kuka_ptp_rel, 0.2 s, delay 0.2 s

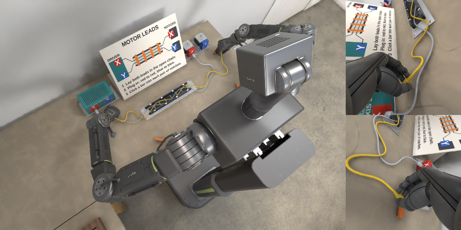R joints 55 70 -93 79 127 -34 -92, 456 -399 43, 12 -13 -99, 37 93 -7, 8, tips 12 28 105, 20 48 105, 5 49 105, -8 36 47, -18 35 43. L joints 11 58 -33 93 83 -44 -67, 458 312 43, 21 10 -97, -37 93 2, 8, tips 13 -28 104, 20 -48 105, 5 -49 105, -9 -36 47, -18 -35 43. Torso joints 823. Base. Camera 11 350 1133, 25 -25 -94, -58 -81 6

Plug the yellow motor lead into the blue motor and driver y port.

R: PTP_REL {A1 -0.13, A2 -3.89, A3 1.67, A4 -5.40, A5 1.00, A6 -5.93, A7 -5.80}
R: GRIP(0.0)
L: PTP_REL {A1 4.43, A2 -3.33, A3 -1.35, A4 -5.85, A5 1.67, A6 -6.12, A7 -6.90}
L: GRIP(0.0)
